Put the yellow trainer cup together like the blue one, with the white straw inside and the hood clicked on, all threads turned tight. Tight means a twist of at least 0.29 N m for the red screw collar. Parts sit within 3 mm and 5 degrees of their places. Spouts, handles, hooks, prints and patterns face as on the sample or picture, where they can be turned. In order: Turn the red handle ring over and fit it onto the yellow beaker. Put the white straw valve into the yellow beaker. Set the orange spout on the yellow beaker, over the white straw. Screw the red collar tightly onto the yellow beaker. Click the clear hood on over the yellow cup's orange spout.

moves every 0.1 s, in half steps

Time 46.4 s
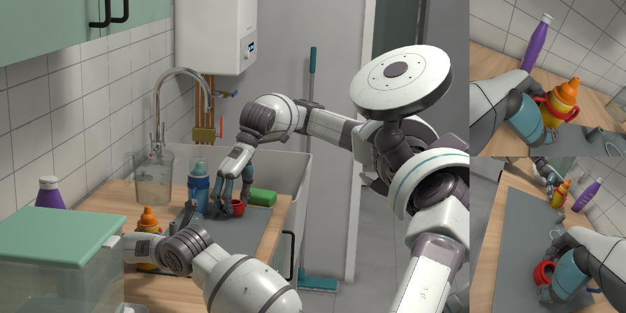C517 R501666687500600500433500426049t521522653i534591654m508592654e560634811 L451664605503553585600500496051t521478653i529408655m506407655e566677498

R487438479500508500500e457474478
R475438459501510501500e430478463
R462444441501512501500e412476450
R452456426501512499500
R448462416501512499500
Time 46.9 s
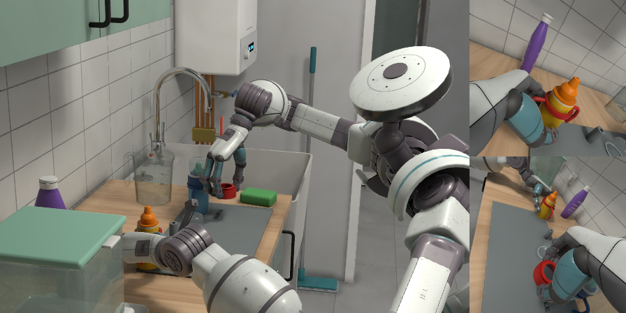C517 R494651675500600501426501433049t521522653i534591654m509592654e541628799 L451664605503553585600500496051t521478653i529408655m506407655e566677498

R445468413501512501500
R445468413500512503500e412472418
R446466415500512503500e422464416
R448466413500512503500
R446468412501512501500
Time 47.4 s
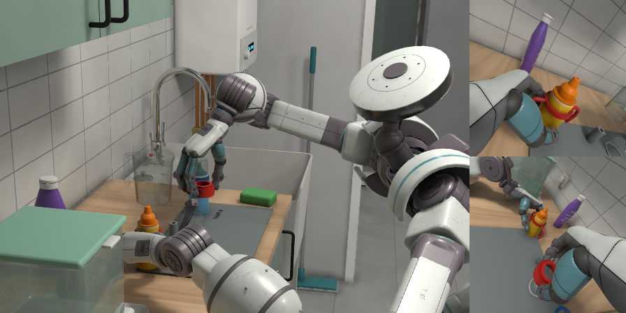C517 R479641651500600501419501442049t521522653i534591654m509592654e517620775 L451664605503553585600500496051t521478653i529408655m506407655e566677498

R445468413500512503500
R445466413500512503500
R445468413500512503500
R445470413500510503500
R444474415500510503500
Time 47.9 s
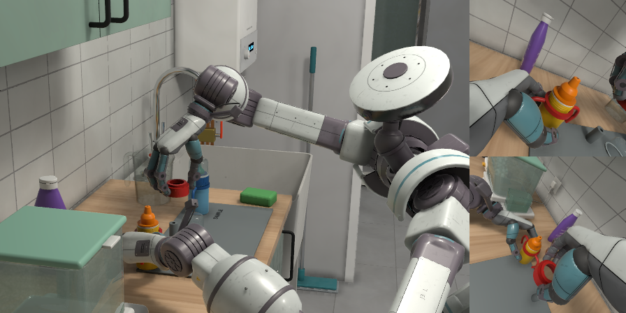C517 R465632627500600502413501451049t521522653i534591654m509592654e502611748 L451664605503553585600500496051t522478653i529408655m506407655e566677498

R445480416499512501500e473468410
R448492419499512501500e477474414
R457510433500508503500e481494428
R467530451500506503500
R478544473
